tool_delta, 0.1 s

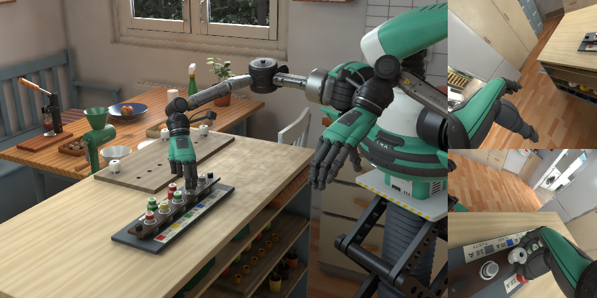R -114 671 1396, 1 100 2, 19 2 -98, 30, tips 16 24 124, 24 70 126, 6 68 125, -10 42 56, -22 42 51. L 215 450 962, 0 100 0, 86 0 52, 96, tips 15 12 123, 21 -106 124, 4 -106 125, -13 -107 122, -28 -104 102. Base. Camera 747, -1 38 93, 100 2 0

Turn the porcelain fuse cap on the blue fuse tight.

R500500500498500520485t503517496i499490498m500494497r500500500l501499501 L500500500500500500500 B500500500
